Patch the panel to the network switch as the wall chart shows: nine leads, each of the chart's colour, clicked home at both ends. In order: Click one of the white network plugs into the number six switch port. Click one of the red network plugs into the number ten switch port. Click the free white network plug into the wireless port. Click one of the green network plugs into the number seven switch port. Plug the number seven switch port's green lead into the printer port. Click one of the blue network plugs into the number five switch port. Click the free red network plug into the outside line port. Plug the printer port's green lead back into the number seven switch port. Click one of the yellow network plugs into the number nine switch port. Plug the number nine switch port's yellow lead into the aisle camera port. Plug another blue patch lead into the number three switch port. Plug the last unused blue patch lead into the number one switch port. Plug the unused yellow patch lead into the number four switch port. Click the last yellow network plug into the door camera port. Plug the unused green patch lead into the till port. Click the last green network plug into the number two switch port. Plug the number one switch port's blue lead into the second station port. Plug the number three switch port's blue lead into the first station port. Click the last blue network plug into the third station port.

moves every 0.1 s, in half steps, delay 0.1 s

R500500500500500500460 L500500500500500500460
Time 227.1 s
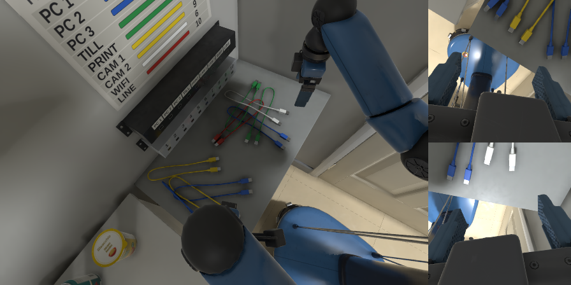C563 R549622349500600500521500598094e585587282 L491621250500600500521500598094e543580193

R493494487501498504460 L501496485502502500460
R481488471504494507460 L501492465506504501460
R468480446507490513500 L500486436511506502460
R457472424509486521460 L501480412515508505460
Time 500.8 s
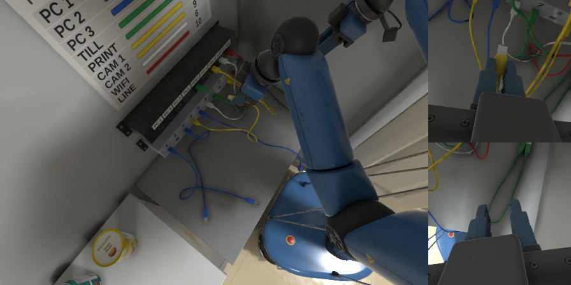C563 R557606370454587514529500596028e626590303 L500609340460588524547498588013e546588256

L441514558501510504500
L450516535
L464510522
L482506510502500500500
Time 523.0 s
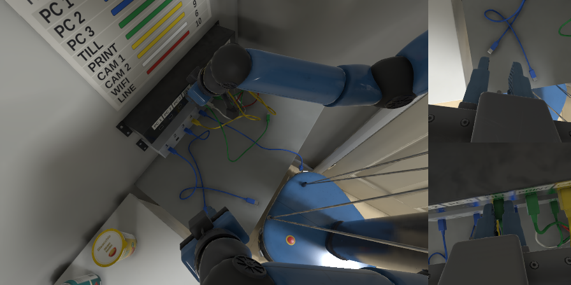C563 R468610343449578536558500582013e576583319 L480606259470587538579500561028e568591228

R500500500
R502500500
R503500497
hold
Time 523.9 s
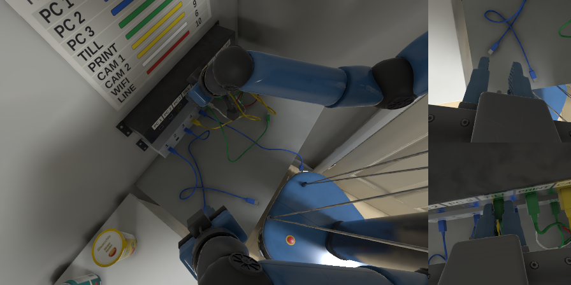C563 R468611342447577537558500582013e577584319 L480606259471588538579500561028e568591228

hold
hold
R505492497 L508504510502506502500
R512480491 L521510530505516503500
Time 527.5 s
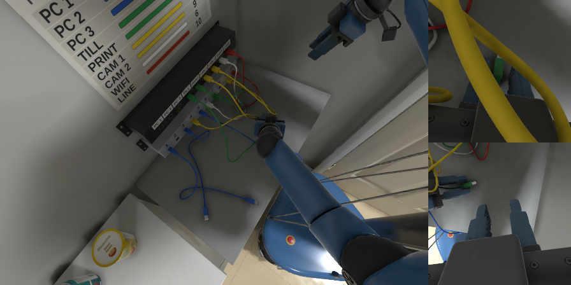C563 R557606370454587514529499596028e625590303 L530660352515562577598500481028e550591239

hold
L500500500500500500472
hold
hold
hold
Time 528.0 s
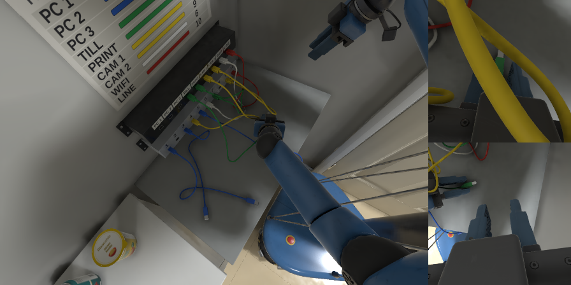C563 R557606370454587514529499596028e625590303 L530660351515562577598500482018e550591239

hold
hold
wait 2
L499488484
L495478466501498496500
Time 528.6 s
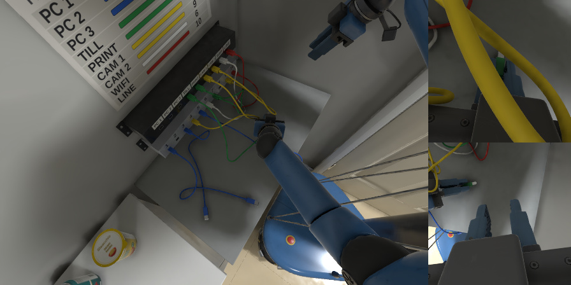C563 R557606371454587514529500596028e625590303 L530660351515562577598500481011e550591239

L493468440502494491500
L489460423501488485500
L482452410504482479500
L475444405504478472500
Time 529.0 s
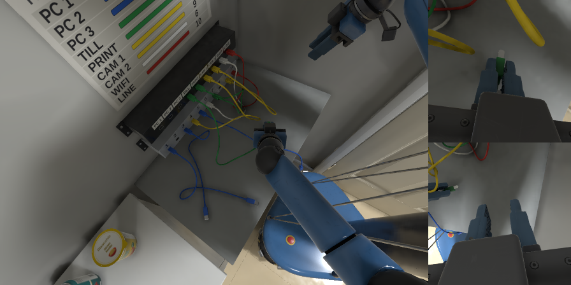C563 R557606370454587514529500596028e625590303 L527651334514559579599489490011e558591222

L470434410507472466500
L464426420508468461500
L457420427509466459500
L452416431513466456500
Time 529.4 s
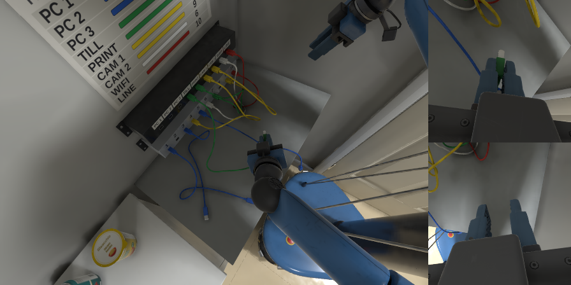C563 R557606370454587514529500596028e625590303 L520635316511551585592462511011e571589213

L445420434517464455500
L439428438521464455500
L435444447524462452500
L429462456527462453500
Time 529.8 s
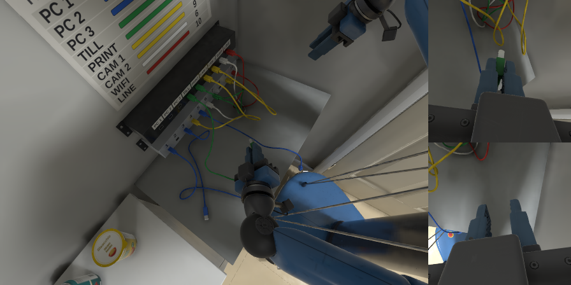C563 R557606370454587514529500596028e625590303 L507620302502536593568431525011e580587220

L427484467529462453500
L425500477531462454500
L422512489533462456500
L418522502534464460500
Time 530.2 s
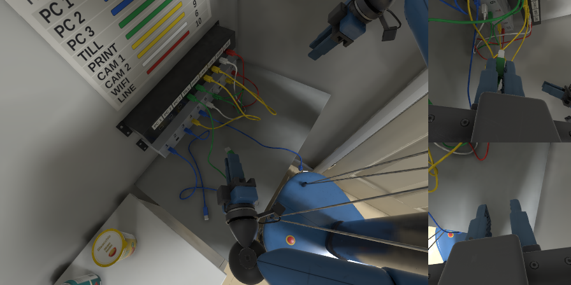C563 R557606370454587514529500596028e625590303 L493618297486518597538410522011e578588224

L415536525533468464500
L414548546530470469500
L416556557523476473500
L423560562514482479500
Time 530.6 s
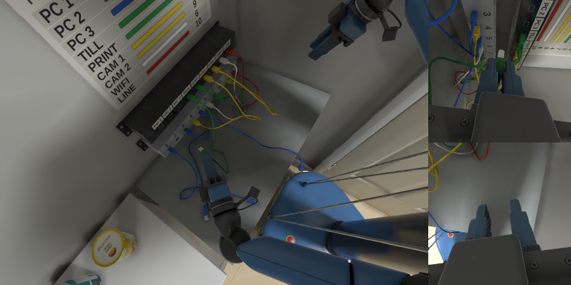C563 R557606370454587514529499596028e625590303 L475627303466500594509400503011e565591226

L434556555505488487500
L448546544499494494500
L460530531
L470518523
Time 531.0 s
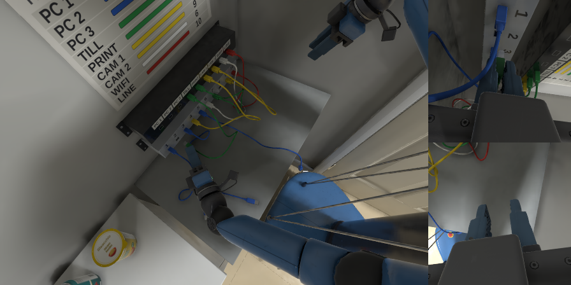C563 R557606371454587514529499596028e625590303 L461638314459499591501400499011e546591233

L484508512
L495500505
hold
hold
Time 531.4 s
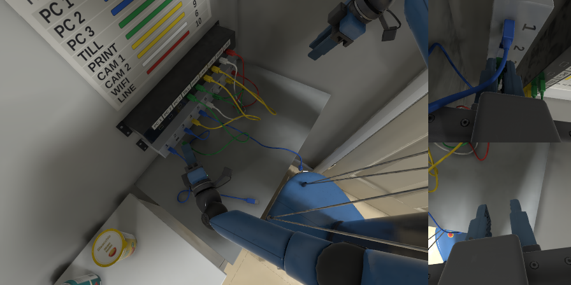C563 R557606370454587514529499596028e625590303 L458639316459500591501400500011e539590236

hold
hold
hold
hold
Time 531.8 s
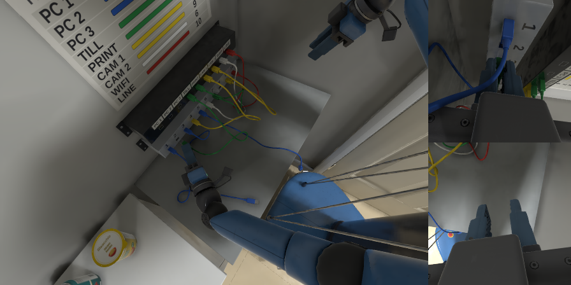C563 R557606370454587514529499596028e625590303 L458639316459500591501400500011e539590236

hold
hold
hold
hold
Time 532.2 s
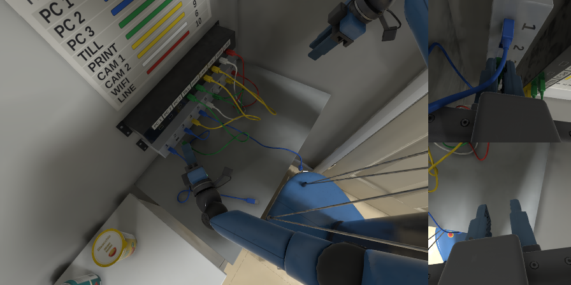C563 R557606370454587514529499596028e625590303 L458639316459500591501400500011e539590236

hold
hold
hold
L495500505502502498500
L488498509502504498500
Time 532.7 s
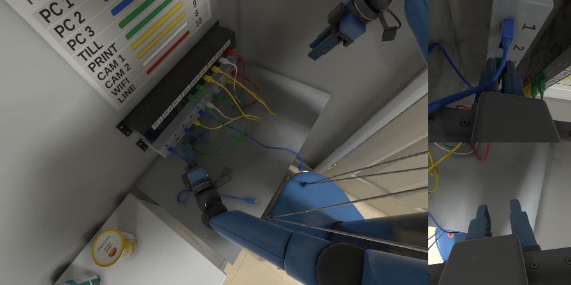C563 R557606370454587514529499596028e625590303 L458639317459500591500400500011e539590236

L486498509
L488500509
L486500511
L486498511
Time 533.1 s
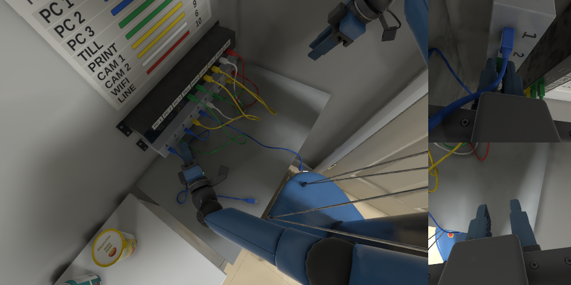C563 R557606370454587514529499596028e625590303 L455639318461499592500400499011e535590238

L490500508
hold
hold
hold
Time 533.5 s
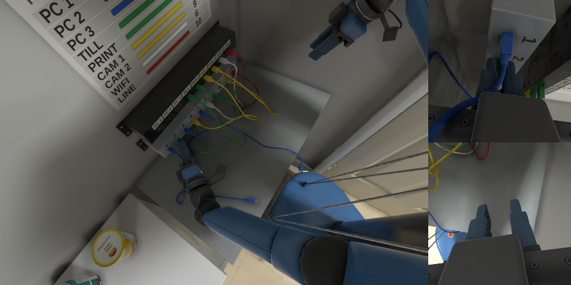C563 R557606370453587514529499596028e625590303 L454639319461499592500400499011e533589239

L492500508
L486500511
L484500512
L482500512
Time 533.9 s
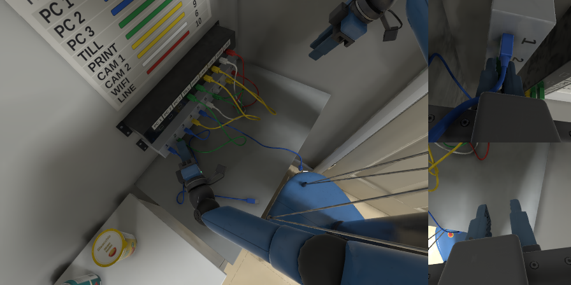C563 R557606370453587514529499596028e625590303 L454639319461499592500400499011e531588240

hold
L482500512
hold
L490500508
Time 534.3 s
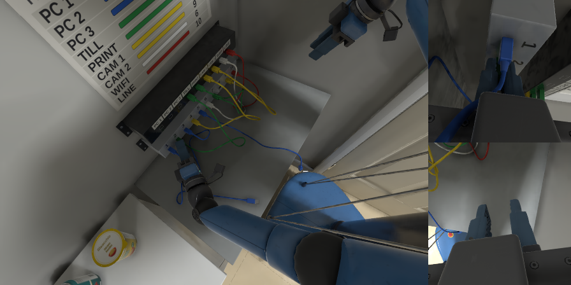C563 R557606370453587514529499596028e625590303 L453639320461499592500400499011e531588240

hold
L493500506
L498500502
L502500500
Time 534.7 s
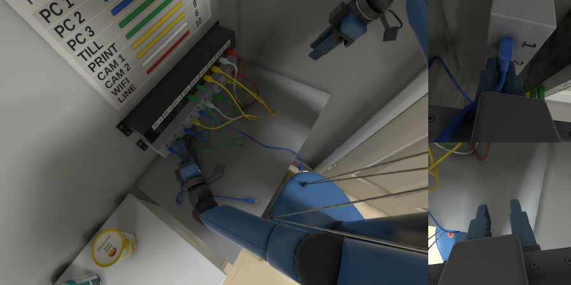C563 R557606370453587514529499596028e625590303 L453639320461499592500400499011e531588240

L504500499
hold
hold
hold
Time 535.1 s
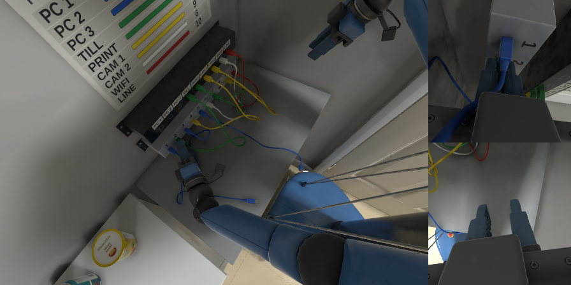C563 R557606371454587514529499596028e625590304 L453639320460500592500400499011e532589240

L504500499500502500510
L503500497500502500508
hold
hold
L500498500500500500500
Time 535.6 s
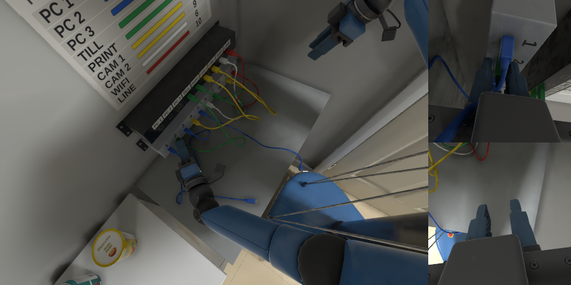C563 R557606371454587514529499596028e625590303 L453639320461500592499400499019e533589239

L504500491
L509500477
L516496460
L523490448
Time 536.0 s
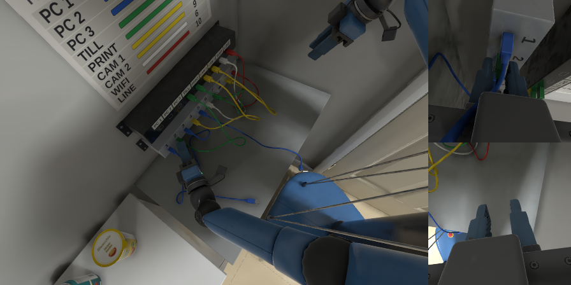C563 R557606371454587514529500596028e625590303 L454639316460500592499400500019e537590236

L528478441497504507500
L532460442491510516500
L533464454484518530500
L530482471479526544500
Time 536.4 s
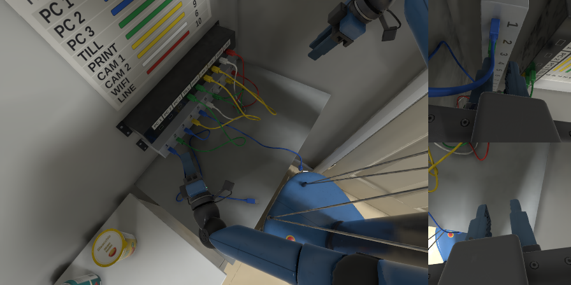C563 R557606370454587514529500596028e625590303 L460634305464501593505400503019e547592231

L529498483474532551500
L528504488475534553509
L526506488475534553500
L526506488477536552500
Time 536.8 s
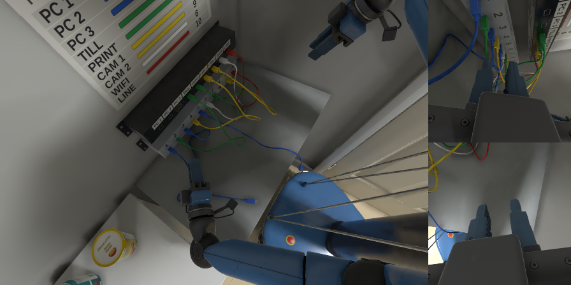C563 R557606370454587514529499596028e625590303 L467632300483509598541410515019e548592230

L528508488477538552500
L528510488479538552500
L528510486481540551500
L526512486481540551500
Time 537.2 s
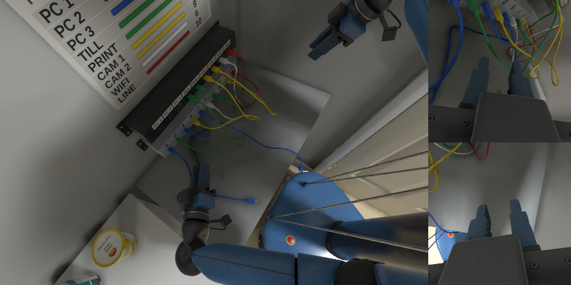C563 R557606370454587514529499596028e625590303 L473634297504524597577437513028e545591231

L526512486482542549500
L528512486482544547500
L525512484484544547500
L525512482484546547500
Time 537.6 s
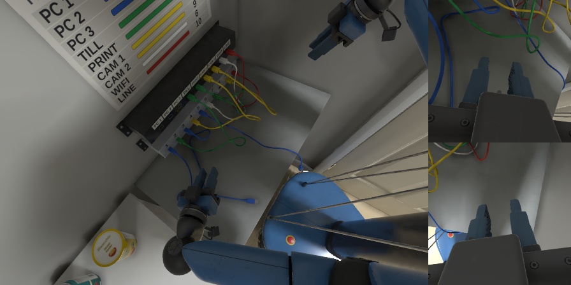C563 R557606370454587514529499596028e625590303 L479637294521543588595471491028e543591231

L525514482485548544500
L525514482485550542500
L525514482485550542500
L525514482484552540500
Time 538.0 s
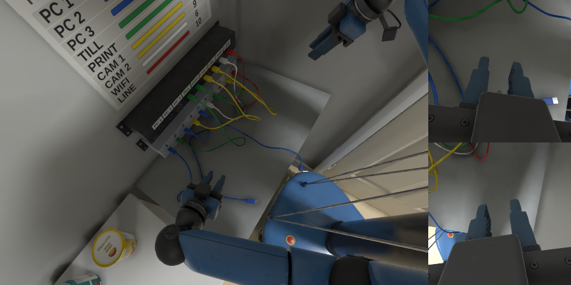C563 R557606370454587514529499596028e625590303 L485640290533564569589504454028e543591232

L524514480483552536500
L524514480483554536500
L526516478485556534500
L526516478484556530500
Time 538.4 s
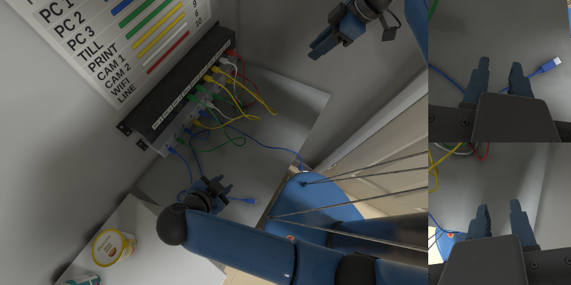C563 R557606370454587514529499596028e625590303 L490644285536581546559518421028e545591232

L526518478481558527500
L526518478479558525500
L528518478478558523500
L528520478480556519500
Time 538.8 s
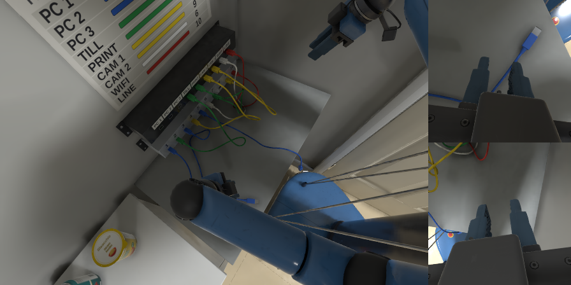C563 R557606370454587514529499596028e625590303 L495647281533592521521515403028e547592233

L528522479483546514500
L526524486486532509500
L517518492491520506500
L505508497
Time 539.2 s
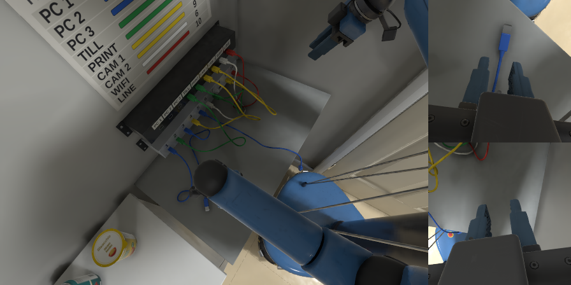C563 R557606370454587514529499596028e625590303 L502653277525597496484500401028e551592231

hold
L500500500
hold
L504506499500498498500
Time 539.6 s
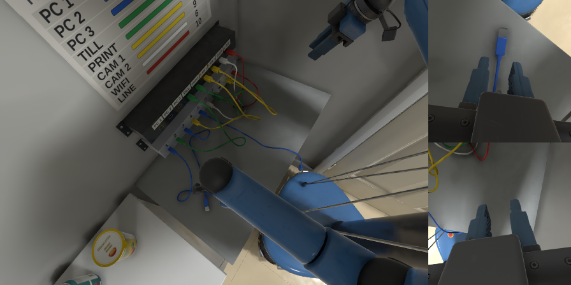C563 R557606370454587514529499596028e625590303 L502653276524597496482500402028e552592231

L512514497499496494500
L516524499498496490500
L518534498498496490500
L514534499499496494500
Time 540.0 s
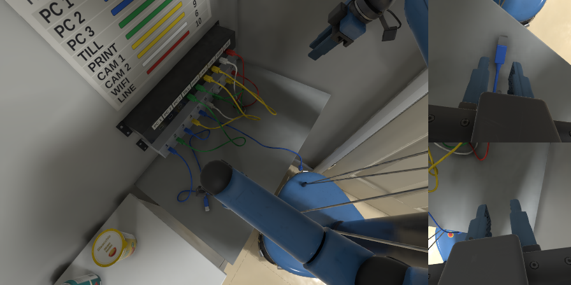C563 R557606370454587514529499596028e625590303 L505657276529595495485500401028e551592231

L510526498501498496500
L506516499
L502506500500500500500
hold
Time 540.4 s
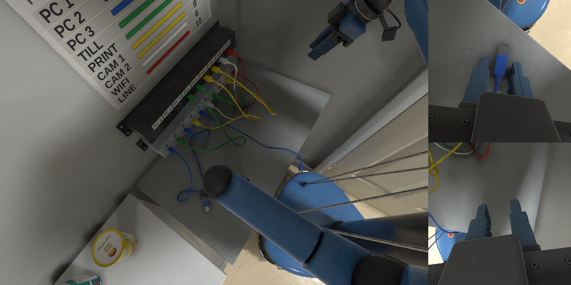C563 R557606370454587514529499596028e625590303 L507663276532595496486500401028e551592232

L500500500500500500472
hold
hold
hold
hold
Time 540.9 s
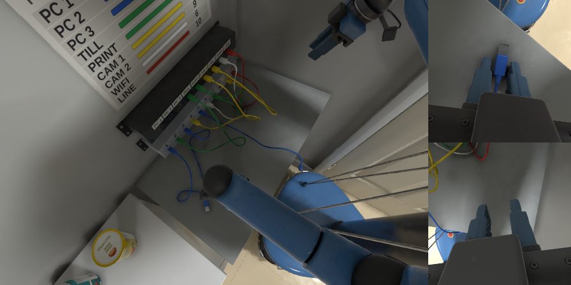C563 R557606370454587514529499596028e625590303 L507663276532595495486500401015e551592232

hold
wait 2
L498482500498494502500
L495462503497484505500
L488450509492470508500
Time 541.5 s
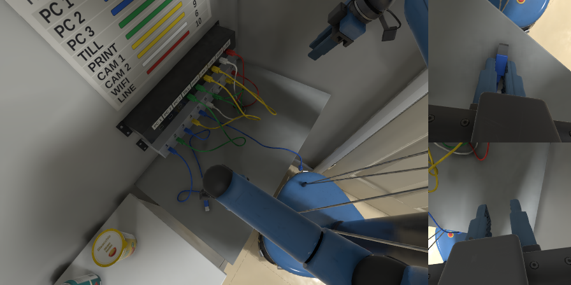C563 R557606370454587514529499596028e625590303 L506661276531595496488499401013e551592231

L480444513488456511500
L477444515489446515500
L475446518489442515500
L476450520491440514500
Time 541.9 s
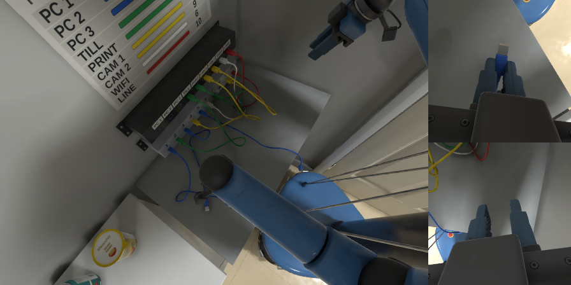C563 R557606370454587514529499596028e625590303 L503649278524597497519493402013e552592231

L476454522491438516500
L478456521493436516500
L480458523497436513500
L481460525499436513500
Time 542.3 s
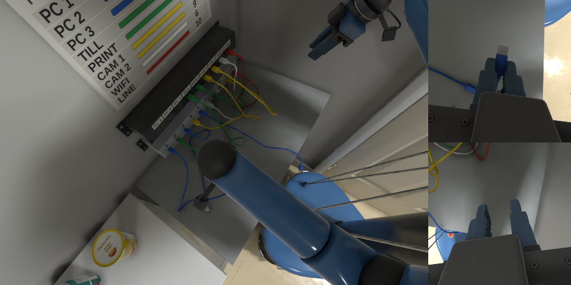C563 R557606370454587514529499596028e625590303 L497639283513599500563492422013e550592232

L479460527501436512500
L481460527503438512500
L481462527505438511500
L481464527506436511500
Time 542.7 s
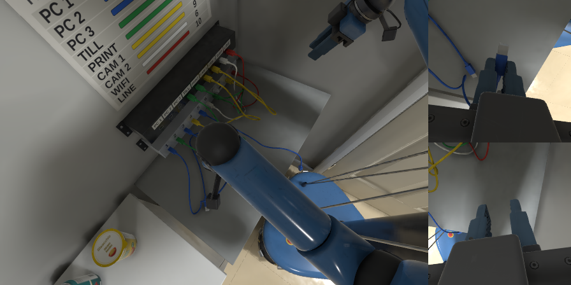C563 R557606370454587514529499596028e625590303 L492629289501600504594501466013e548592235

L482462529508436510500
L480462529510436508500
L478462531514436507500
L477462534516438507500
